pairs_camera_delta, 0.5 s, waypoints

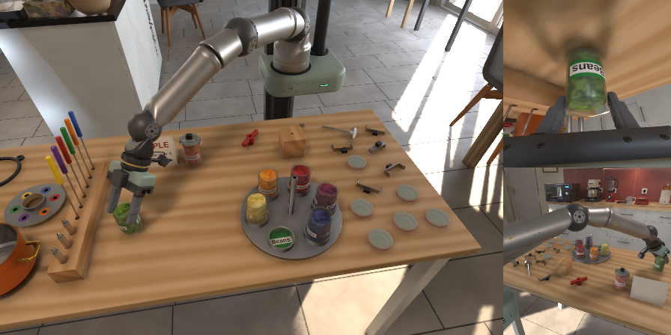R -323 114 744, -32 94 15, 86 35 -38, 57. Base. Camera 667, -2 -71 -70

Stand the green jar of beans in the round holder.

position x=+19 y=-11 z=-15 rotation rx=+0.1 ry=-2.4 rz=-2.3 grip=-11 | base forward=+0 left=-1 turn_left=+0.0
